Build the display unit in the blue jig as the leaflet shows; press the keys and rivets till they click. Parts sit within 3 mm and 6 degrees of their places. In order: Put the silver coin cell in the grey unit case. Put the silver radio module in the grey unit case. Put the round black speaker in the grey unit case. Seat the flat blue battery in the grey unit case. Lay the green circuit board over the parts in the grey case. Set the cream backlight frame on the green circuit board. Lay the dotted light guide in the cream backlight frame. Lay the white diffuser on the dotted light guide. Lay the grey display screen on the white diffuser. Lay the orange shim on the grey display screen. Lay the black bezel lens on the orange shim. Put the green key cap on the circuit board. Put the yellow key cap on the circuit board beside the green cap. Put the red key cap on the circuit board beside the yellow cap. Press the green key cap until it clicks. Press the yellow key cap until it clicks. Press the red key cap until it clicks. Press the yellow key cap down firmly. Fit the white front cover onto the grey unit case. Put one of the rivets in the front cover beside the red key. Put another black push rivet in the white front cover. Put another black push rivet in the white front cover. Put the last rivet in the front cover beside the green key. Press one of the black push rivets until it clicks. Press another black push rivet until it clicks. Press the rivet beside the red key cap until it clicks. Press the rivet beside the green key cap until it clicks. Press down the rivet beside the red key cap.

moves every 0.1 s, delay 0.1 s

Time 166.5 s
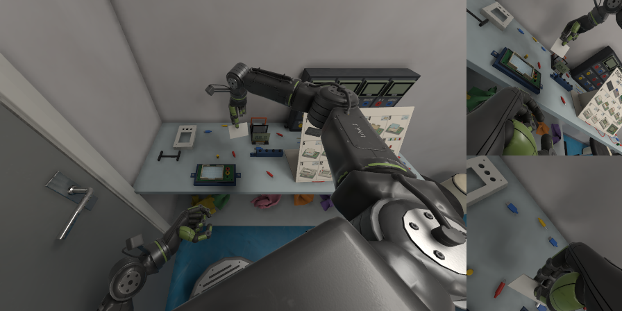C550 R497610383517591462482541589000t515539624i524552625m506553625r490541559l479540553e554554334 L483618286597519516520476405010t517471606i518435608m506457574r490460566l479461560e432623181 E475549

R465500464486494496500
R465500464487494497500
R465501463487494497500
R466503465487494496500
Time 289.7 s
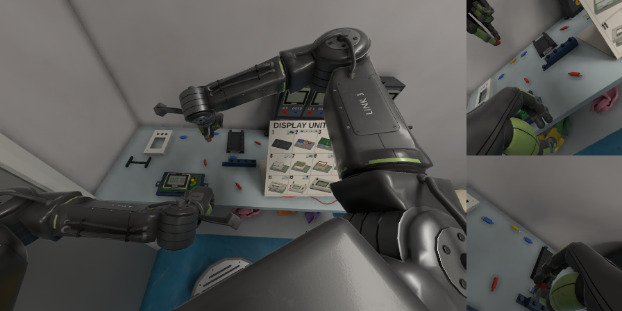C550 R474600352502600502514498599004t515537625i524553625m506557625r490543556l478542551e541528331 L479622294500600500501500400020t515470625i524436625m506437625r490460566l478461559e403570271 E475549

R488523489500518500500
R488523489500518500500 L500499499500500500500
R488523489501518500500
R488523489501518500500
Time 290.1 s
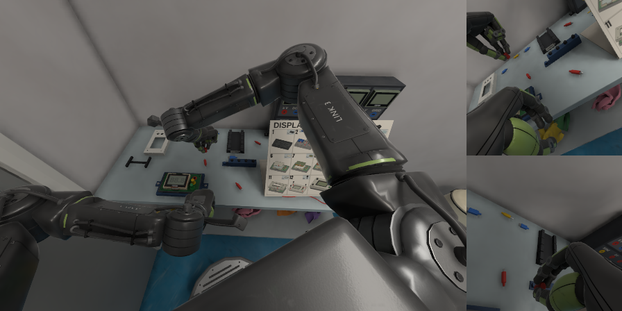C550 R469610348503600502540497592004t516537625i524553625m506557625r490543556l478542551e527536331 L480621293500600500504500400020t515470625i524436625m506437625r490460566l478461559e404570271 E475549

R489524489500518499500
R489523489500518499500
R488523489501518500500e471520490 L500499499
R488524489501517500500
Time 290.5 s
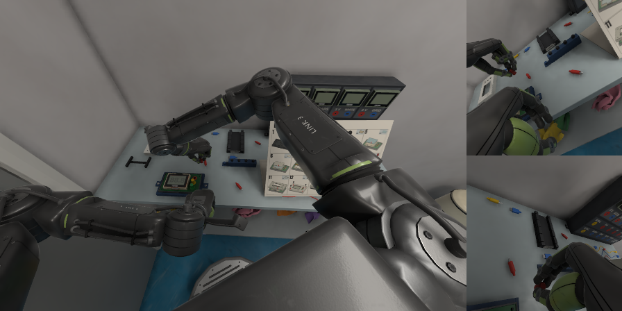C550 R464621343504600501564496577004t516537625i524553625m506557625r490543556l478542551e514546327 L480621293500600500504500400020t515470625i524436625m506437625r490460566l478461559e404570272 E475549

R488524489501515500500
R489521489500510500500e482526490
R490518490e489525492
R494510494e494515495
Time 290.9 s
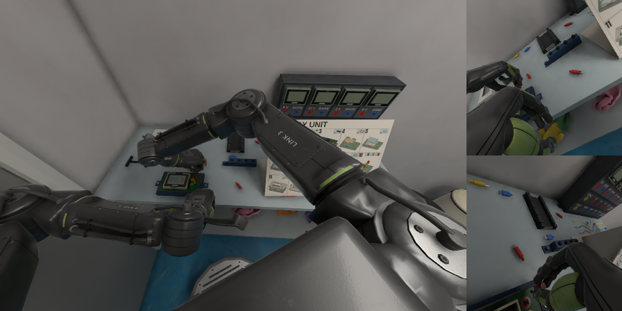C550 R458631339505600501577496563004t516537625i524553625m506557625r490543556l478542551e507557323 L480621293500600500504500400020t515470625i524436625m506437625r490460566l478461559e404570272 E475549

hold
hold
hold
hold
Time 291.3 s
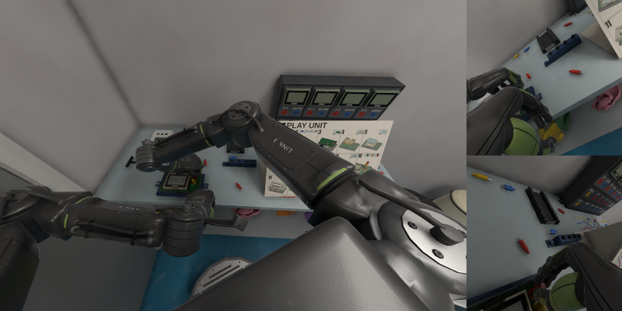C550 R457634338505600501577496563004t516537625i524553625m506557625r490543556l478542551e506558322 L480622293500600500504500400020t515470625i524436625m506437625r490460566l478461559e404570271 E475549

hold
R502499501 L501499500
L502499500
Rt498512496
hold
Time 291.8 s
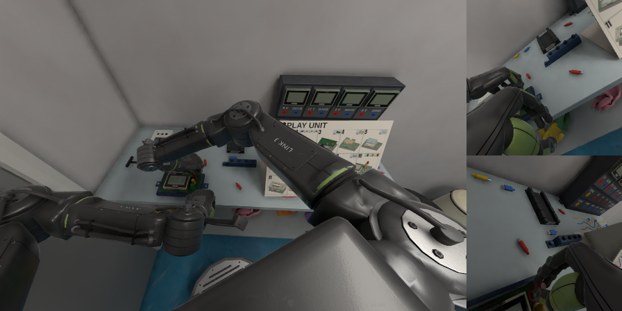C550 R457634338505600501577496563004t516537625i524553625m506557625r490543556l478542551e506558323 L480622294500600500504500400020t515470625i524436625m506437625r490460566l478461559e404570272 E475549

hold
R500500497
R499500496e500507499
R498501495501499500500e499510498
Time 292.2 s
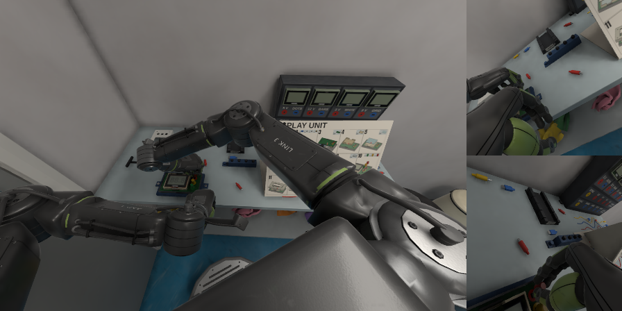C550 R457634338505600501577496563004t515537625i524553625m506557626r490543556l478542551e506559323 L480622294500600500504500400020t515470625i524436625m506437625r490460566l478461559e404570272 E475549

R499501496e501509499
R500501497e500508499
R501501498e503506500
R502501499e501504500
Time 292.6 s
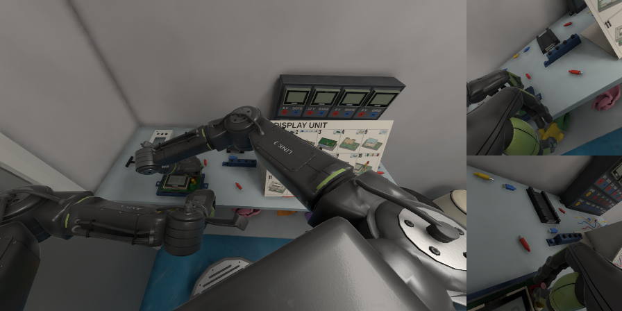C550 R457635337505600502577495564004t515537625i524553625m506557626r490543556l478542551e507563322 L480622294500600500504500400020t515470625i524436625m506437625r490460566l478461559e404570272 E475549

R502502499
R502503499
R501504499
hold
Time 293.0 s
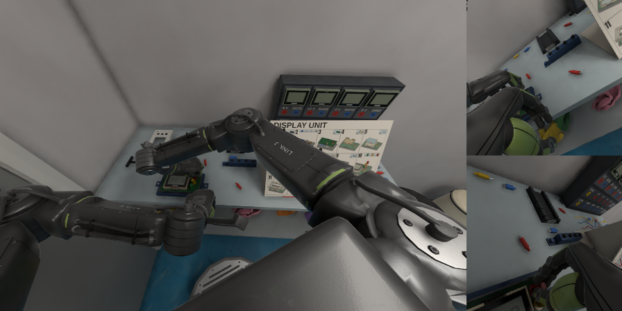C550 R457635337504600502577495564003t515537624i524553625m506557626r490543556l478542551e507563323 L480622294500600500504500400020t515470625i524436625m506437625r490460566l478461559e404570272 E475549

hold
R501502499
R501500499
R502500500
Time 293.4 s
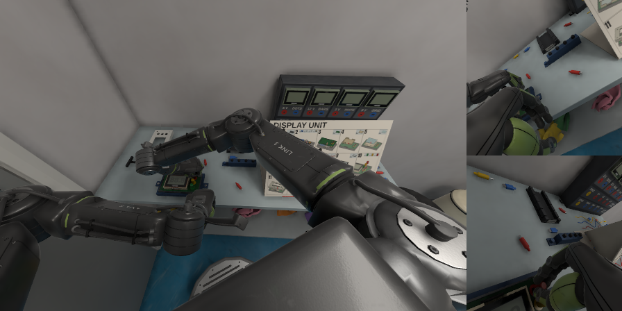C550 R457635337504600502577495564003t515537624i524553625m506557626r490543556l478542551e507563323 L480622294500600500504500400020t515470625i524436625m506437625r490460566l478461559e404570272 E475549

R502501501
R501500501
R500500500
R499501498
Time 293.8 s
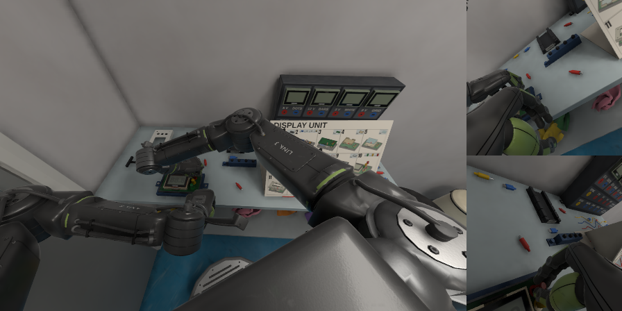C550 R457635337504600502577495564003t515537624i524553625m506557626r490543556l478542551e507563323 L480622294500600500504500400020t515470625i524436625m506437625r490460566l478461559e404570272 E475549

R500501497e501506499
R501500497
R503500498
R504499499
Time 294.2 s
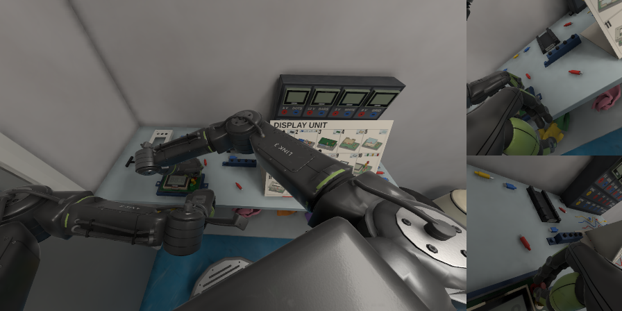C550 R457635336504600502577495564003t515537624i524553625m506557626r490543556l478542551e508564322 L480622294500600500504500400020t515470625i524436625m506437625r490460566l478461559e404570272 E475549

R504499500
R503499501
R503499502
R502499501
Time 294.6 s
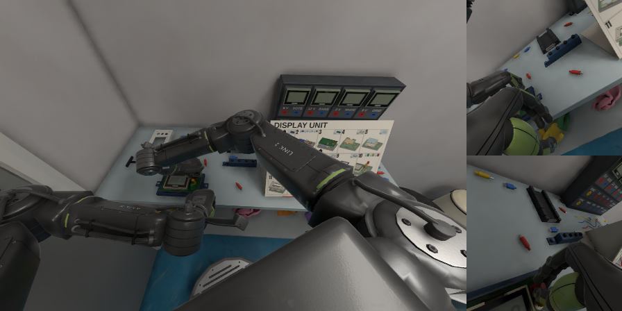C550 R457635336504600502577496564004t515536625i524553625m506557626r490543556l478542551e508564323 L480621294500600500504500400020t515470625i524436625m506437625r490460566l478461559e404570272 E475549

R502499500
R502501499
R502502499
hold
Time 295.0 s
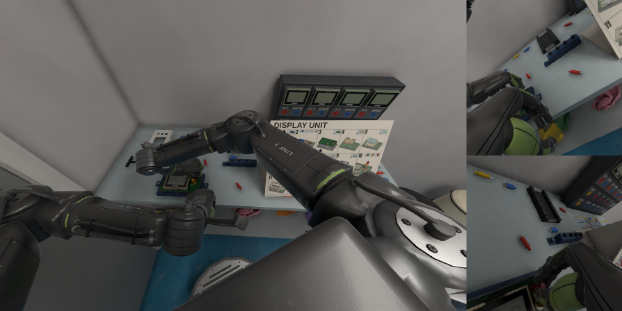C550 R457635336504600502577495564004t515536625i524553625m506557626r490543556l478542551e508564322 L480621294500600500504500400020t515470625i524436625m506437625r490460566l478461559e404570272 E475549

hold
R502500500
R502499500t498509497m500493496
Rt499503499i500499500m500498499
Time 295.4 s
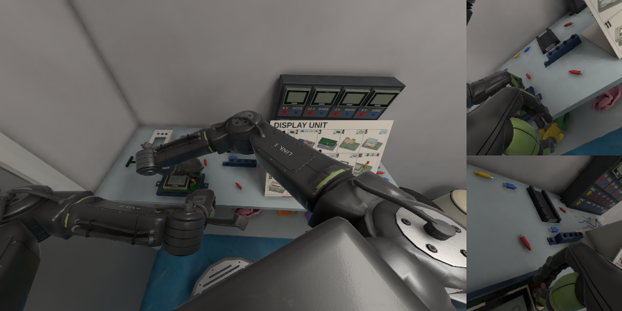C550 R457635337504600502577495564004t515536625i524553625m506557626r490543556l478542551e508565322 L480621294500600500504500400020t515470625i524436625m506437625r490460566l478461559e404570272 E475549

Rt500499500i500501500m500501500
Rt500497500i500504500m500503500
Rt500495500i500506500m500505500
Ri500508500m500505500r500500503l501498502
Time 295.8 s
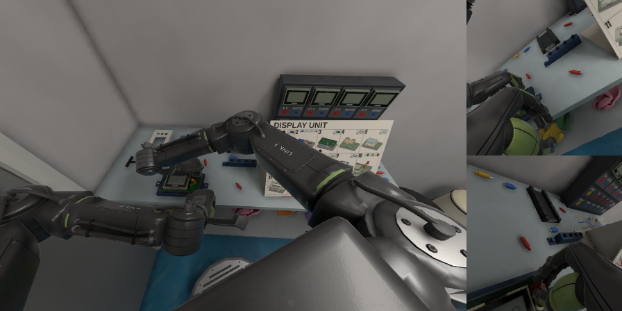C550 R457635337504600502577495564007t516534625i524554625m506558626r490543556l478542551e508565322 L480621294500600500504500400020t515470625i524436625m506437625r490460566l478461559e404570272 E475549

Rm500503500r500499504l501497503
Rt500500499r500498507l501498506
R501499500i500502501r500499504l500499505
Rr500501504
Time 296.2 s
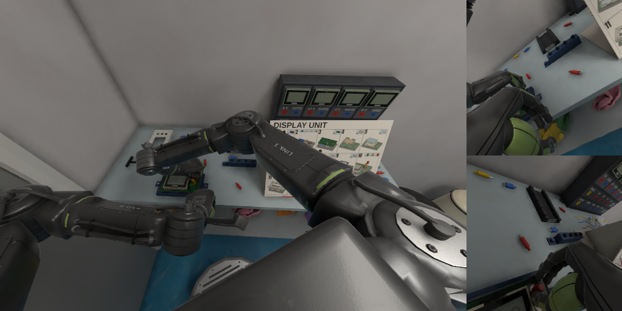C550 R457635337505600502577495564017t516531624i524562625m506562625r490541561l479539556e508565322 L480621294500600500504500400020t515470625i524436625m506437625r490460566l478461559e404570272 E475549

R502499500t499499500i500501500m500501500r500500502l500500503
Ri500501500r500500502
R501498500m500501500
R500492499r500499501
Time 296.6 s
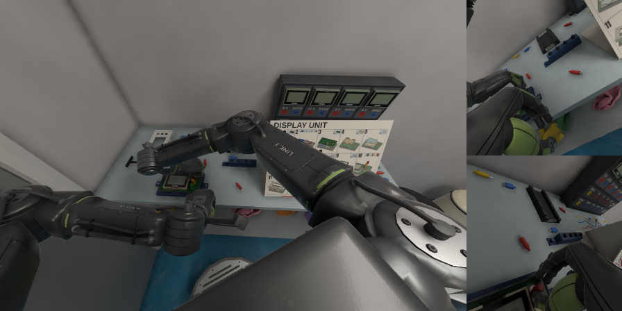C550 R457635337505600502577495564018t515530624i524563625m506563625r490541564l478539559e508564323 L480621294500600500504500400020t515470625i524436625m506437625r490460566l478461559e404570272 E475549

R500486499r500499501
R501482499
R501482499r500500501
R501488499
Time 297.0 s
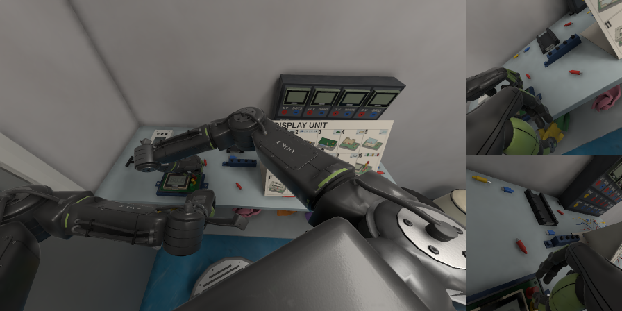C550 R457630337504600502577495564019t515530624i524564625m506564625r490540565l478539559e509561324 L480621294500600500504500400020t515470625i524436625m506437625r490460566l478461559e404570272 E475549

hold
hold
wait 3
R500500499
hold
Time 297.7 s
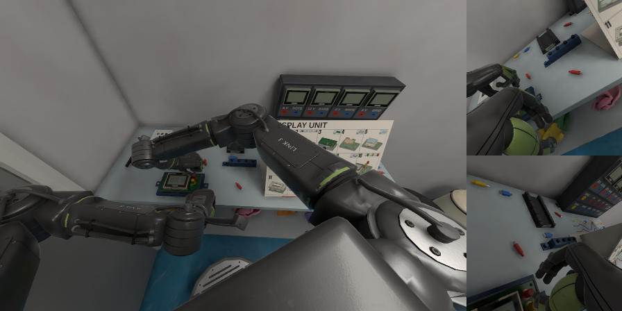C550 R457628337505600502577495564019t515530624i524564625m506564625r490541566l478539559e509561324 L480621294500600500504500400020t515470625i524436625m506437625r490460566l478461559e404570272 E475549

hold
hold
Lt504498500i501495501m500499501
Lt528486497i502476502m500486505r500501505l500500501
Lt546468484i503447492m500454504r498491535l500500516
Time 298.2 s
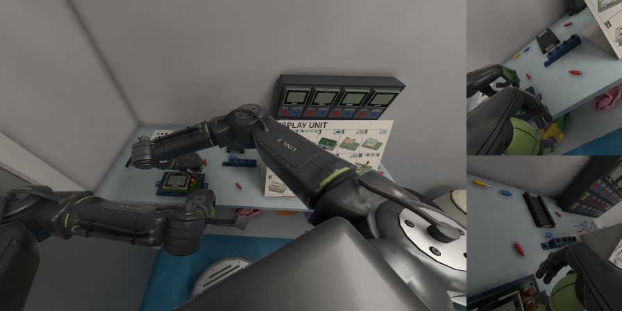C550 R457628337505600502577495564019t515530624i524564625m506564625r490541566l478539559e509561324 L480621294500600500504500400022t522468625i525429626m506433627r490460567l478461560e404570272 E475549

Lt546451468i502436479m499427488r494449554l493478540
Lt522444457i500449474m498432477r493405532l483436537
Lt498454461i500471479r492405498l479423513
Lt487472477i500488489r498441477l486440489
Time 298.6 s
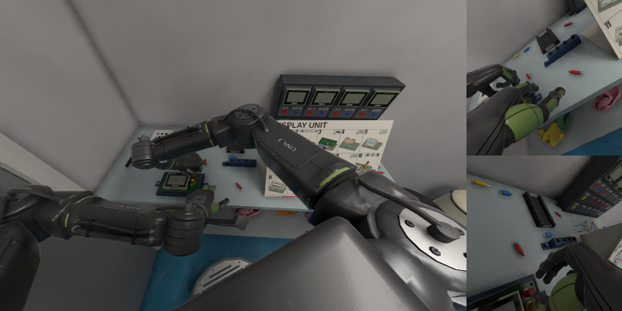C550 R457628337505600502577495564019t515530624i524564625m506564625r490541566l478539559e509561324 L480621294500600500504500400038t569415589i526366606m505360614r483393620l468423605e404570272 E475549

Lt493490491i499499500m500497498r500484489l496475486
Lt497505505i493522518m499518511r502504503l500495496
Lt495521513i490555529m499571515r503548520l503521512
Lt484535513i492580522m501598482r506589500l511558510
